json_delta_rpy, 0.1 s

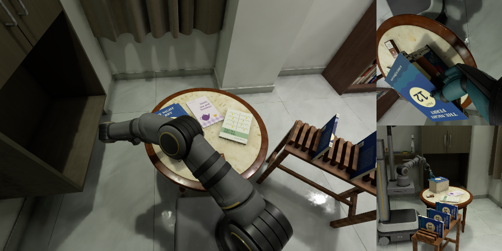R 453 248 608, 50 -86 -7, -3 6 -100, 9, tips 12 27 105, 20 48 105, 5 49 105. Base. Camera 14 156 1231, 60 -3 -80, -5 -100 0

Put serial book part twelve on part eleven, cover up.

{"arm": {"position": {"x": -1.7, "y": 2.1, "z": 0.5}, "grip": 0.16, "thumb": {"thumb_x": 0.0, "thumb_y": -1.0, "thumb_z": 0.0}, "index": {"index_x": 0.9, "index_y": 1.6, "index_z": -0.1}, "middle": {"middle_x": 0.0, "middle_y": 1.4, "middle_z": 0.0}}}
